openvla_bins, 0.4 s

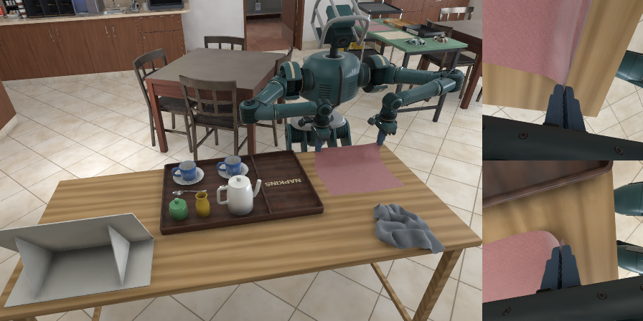R 344 -54 1449, 4 79 61, -14 -60 78, 2. L 632 -84 1476, 2 78 63, -15 -62 77, 2. Base. Camera 863, -4 -83 -56

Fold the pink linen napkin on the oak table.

131 131 101 147 126 130 0 131 132 102 146 126 129 13 128 128 128
